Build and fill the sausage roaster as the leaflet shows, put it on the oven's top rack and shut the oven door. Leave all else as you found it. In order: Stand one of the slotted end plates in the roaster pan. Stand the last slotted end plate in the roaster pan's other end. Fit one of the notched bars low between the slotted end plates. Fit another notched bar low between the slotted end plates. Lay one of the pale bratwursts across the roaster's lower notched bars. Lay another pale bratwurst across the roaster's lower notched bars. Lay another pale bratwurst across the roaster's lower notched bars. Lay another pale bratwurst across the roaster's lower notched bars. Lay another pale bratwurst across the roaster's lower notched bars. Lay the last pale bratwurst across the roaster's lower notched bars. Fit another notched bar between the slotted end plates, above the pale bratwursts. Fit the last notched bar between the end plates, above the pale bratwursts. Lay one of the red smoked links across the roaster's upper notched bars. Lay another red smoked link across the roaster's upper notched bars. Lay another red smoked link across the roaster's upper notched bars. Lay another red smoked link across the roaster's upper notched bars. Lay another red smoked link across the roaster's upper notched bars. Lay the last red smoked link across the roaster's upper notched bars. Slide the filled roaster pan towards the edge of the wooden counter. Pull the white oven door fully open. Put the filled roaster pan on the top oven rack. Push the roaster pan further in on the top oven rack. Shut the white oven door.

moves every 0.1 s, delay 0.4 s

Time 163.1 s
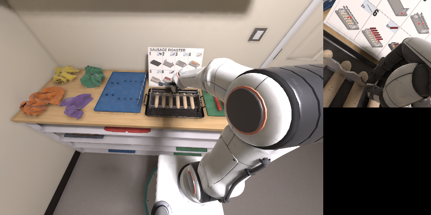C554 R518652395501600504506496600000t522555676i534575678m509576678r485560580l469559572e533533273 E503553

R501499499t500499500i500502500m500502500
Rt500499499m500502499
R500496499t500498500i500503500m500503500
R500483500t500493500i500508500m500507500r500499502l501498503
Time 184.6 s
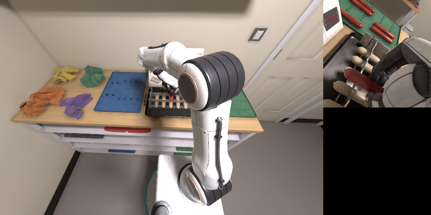C554 R506640387503600501600497495021t522545676i534587678m509587678r486561579l468560572e515542296 E503553

R483500500
R495500500500500502500
hold
hold
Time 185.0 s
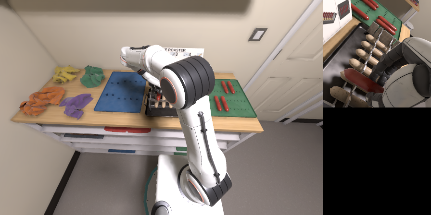C554 R486640388502600500600498495021t521545676i533587678m509587678r486561579l468560572e507547301 E503553

hold
hold
R502498499
hold
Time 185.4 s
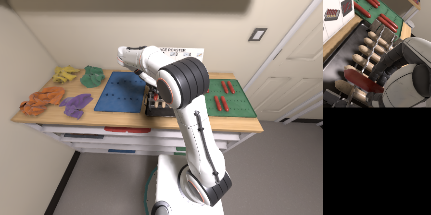C554 R485641388501600500600499495021t521545677i533587678m509587678r486561579l468560572e506548302 E503553

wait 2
R502508498501500501500
R502516498
R501517498
R501512498
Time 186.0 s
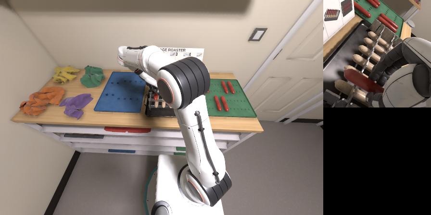C554 R485640388501600500600499495021t521545677i533587678m509587678r486561579l468560572e507548301 E503553

R501506499
R501501499
hold
hold
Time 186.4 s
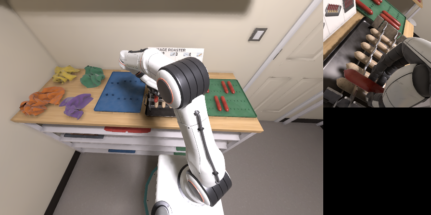C554 R486647388500600501600500495021t521545677i533587678m509587678r486561579l468560572e506548302 E503553

Rt501507498i500497499m500497498
R501498499t500499500i500499500m500499500
Ri500501500m500501500
R501497499t500499500i500502500m500502500
Rt500499500i500502500m500502500
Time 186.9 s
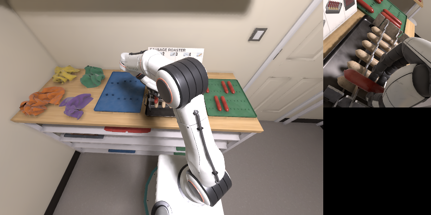C554 R486648388500600501600500495021t521545677i534587678m509587678r486561579l468560572e506548302 E503553

R502496500t500498500i500503500m500503500
R507487501t500495500i500505500m500505500r500498505l501498505
R515479502t500496500l500499505
R531483506r500498510l501497507
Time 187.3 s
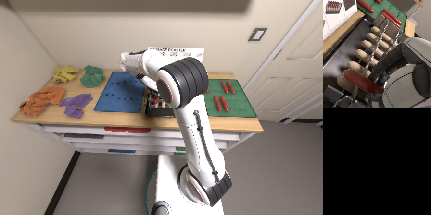C554 R486648388500600501600500495026t521542677i534589678m509590678r486561579l468560572e506548302 E503553

R545493510t501500500r500498507l500499505
R552498512r500500505l500500502
R551498512r500500503l501500502
R551497512r500500503l501500502
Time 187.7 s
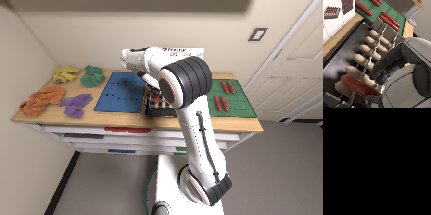C554 R493641390500600501600500495035t521538677i534594678m509594678r486559586l469558577e510546301 E503553

R551497512501500500500
R553497512r500499502l500500502
R551497511
R552498511500500499500l500499501
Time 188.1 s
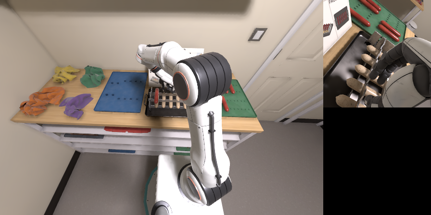C554 R515641395499600501600501495035t521538677i534594678m509595679r486558592l469557581e518543300 E503553

R552498512l501499501
R552499512
R550499512501500500500l501499501
R551499512
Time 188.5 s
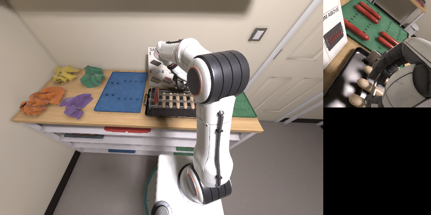C554 R535640400498600501600502495035t521538677i534594678m509595679r486557594l469557583e526542301 E503553

R551500512
R550502512
R551505512
R550507511
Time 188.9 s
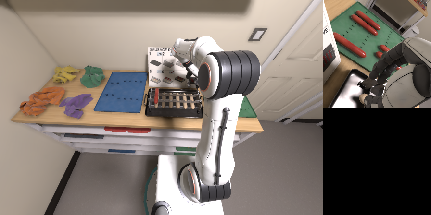C554 R557640406497600500600503495035t521538677i534594678m509595679r486557594l470555584e533544304 E503553

R550508512
R549509512501500500500
R549509512
R550509512
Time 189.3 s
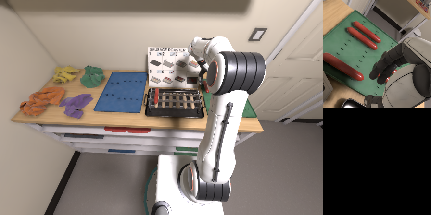C554 R580642411497600500600503495035t521538677i534594678m509595679r486557594l470555585e540547309 E503553

R550510512
R550510513
R550510513
R549510512501500500500
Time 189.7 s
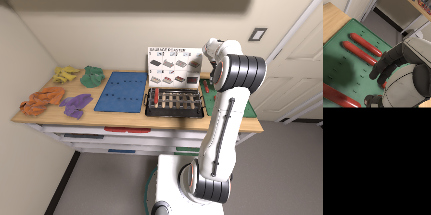C554 R602646416496600500600504495035t521538677i534594678m509595679r486557594l470555585e549554316 E503553

R547509512
R542508511
R531506508
R515503504
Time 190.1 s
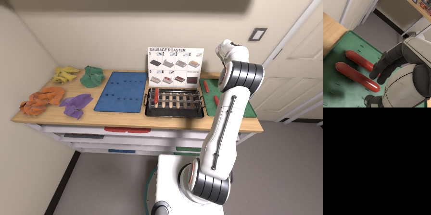C554 R624650422496600500600504495035t521538677i534594678m509595679r486557594l470555585e559566324 E503553

R504500501
hold
hold
hold
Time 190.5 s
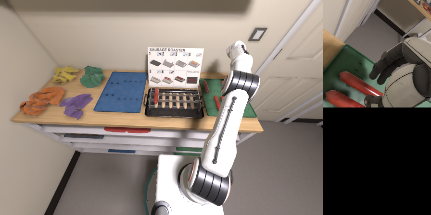C554 R640654426495600500600505495035t521538677i534594678m509595679r486557594l470555585e567576329 E503553

R499499500
R498505499t500503499i500498499m500498499
R497516498t500507498i499496499m500496498r500501498l500501498
R497523497t500502500i500499500m500498500r500501500l500501500
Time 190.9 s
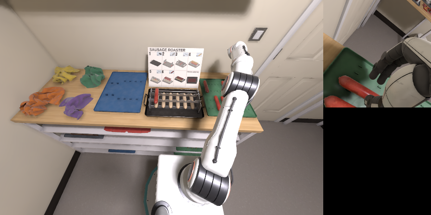C554 R641654426496600500600504495035t521538677i534594678m509595679r486557594l470555585e566576329 E503553

R498522498t500505499i500498500m500498499r500500498l500500499
R499515499t501508498i500497499m499496499r500500496l500500496
R500506499t500498500i500501500m500501500r500500501l500499501
Rt500495502i500502501m500502501l500500502
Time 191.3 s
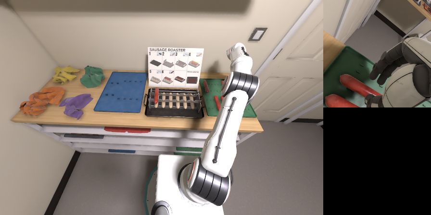C554 R640659426496600500600504495028t522543676i533591677m509592677r486557593l470556584e566577329 E503553

Rt499494502
Rt500498501
R499499499
Rt500504500i500497500m500498500
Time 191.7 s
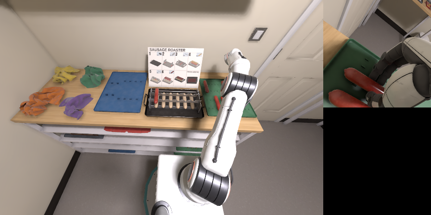C554 R640664426496600501600504495026t522544675i534591677m509591677r486557592l470555583e567577329 E503553

R499499500t500506500i500494500m500495500
Rt500506500i500494500
R499499500t500501500i500499500m500495500
R499499500t500505498i500497499m500499499r500500499
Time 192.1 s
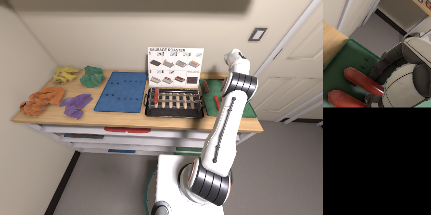C554 R640664426496600501600504495030t521541677i534592678m509592678r486557594l469556584e566577329 E503553

R499499501t501510497i499495498m500497498r500500496l501500497
R499499501t501514496i499493498m500495497l501501496
R500499501r500500496
R500496500r500500496l501501496
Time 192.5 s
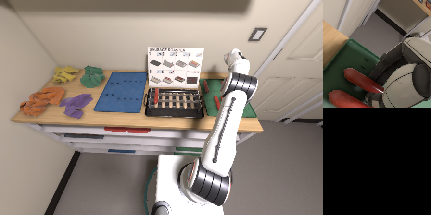C554 R640664426496600501600504495024t521544677i534589679m509589678r486557594l469556584e566578330 E503553

R499484497r500500496
R495471495m499495498r500501496l500501497
R479470491r499501496l500501497
R461477487
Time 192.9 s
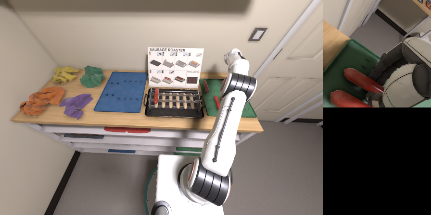C554 R640664427496600500600504495021t521546676i534588678m509589677r486557589l470557580e567579330 E503553

R451483485r500501496l500501497
R449485485
R450487486499500500500i499493498r500501497l500501497
R449488486t502512497r499502498
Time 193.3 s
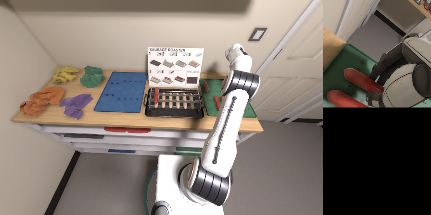C554 R634654424496600501600504495021t521546676i534588678m509589677r486558584l470558576e561568325 E503553

R449488485
R449487485
R448486485
R450487485
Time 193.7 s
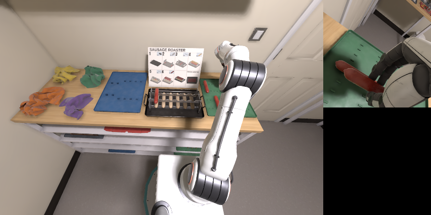C554 R612648418497600502600503495021t521546676i534588678m509589677r486559580l469559573e550555317 E503553

R450489485
R449490485
R448492485
R448494485
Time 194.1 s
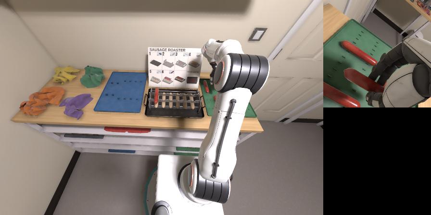C554 R589643412498600502600502495021t521546676i534588678m509589677r486560579l469560572e541547308 E503553

R448497485
R448499485
R447500485
R447500485
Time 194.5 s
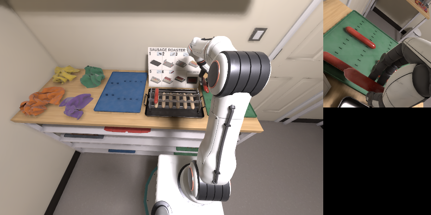C554 R567639406498600502600503495021t521546676i534588678m509589677r486560579l469560572e534543302 E503553

R447501485
R449502485
R449502485
R449502485
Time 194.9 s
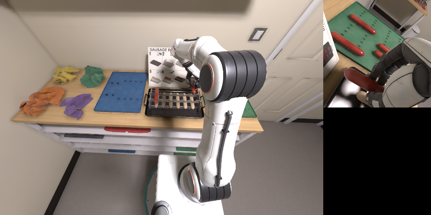C554 R541639399498600502600503495021t521546676i534588678m509589677r486560579l469560572e527541298 E503553

R449502485
R450502485
R458502487
R467501490
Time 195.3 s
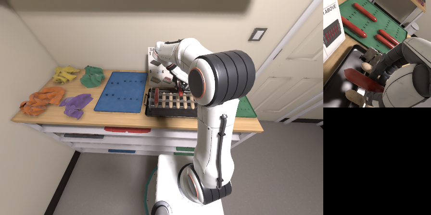C554 R519639393498600501600503495021t521546676i534588678m509589677r486560579l469560572e521541297 E503553

R482500494
R495499498
hold
hold
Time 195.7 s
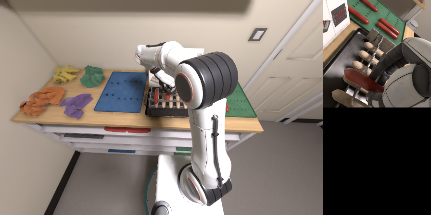C554 R501640388498600501600503495021t521546676i534588678m509589677r486560579l469560572e514543297 E503553

R501508499
R501517498
R501518498
R501513499
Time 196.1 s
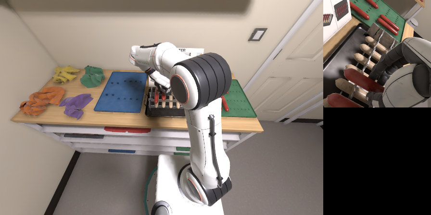C554 R498641388497600501600503495021t521546676i534588678m509589677r486560579l469560572e514543297 E503553

R501507499
hold
hold
Rt501506499i499496499m500497499
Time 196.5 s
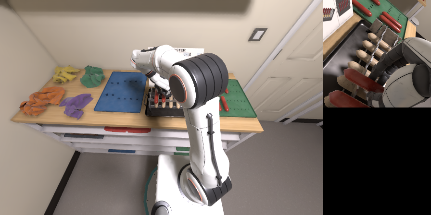C554 R498647388497600501600503495021t521546676i534588678m509589677r486560579l469560572e513544299 E503553

R501498499t499500500i500499500m500499500
Rt500499500i500501500m500501500
R501497499t500499500i500502500m500502500
Rt500499500i500502500m500503500
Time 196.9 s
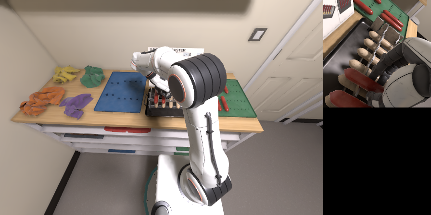C554 R498648388496600501600504495021t521546676i534588678m509589677r486560579l469560572e513544299 E503553

R502496499t500498500i500503500m500503500
R508487501t500495500i500505500m500504500r500500504l501498504
R516479503i500503500r500498505l500498504
R530484508500500500500m500501500r501496506l501497508
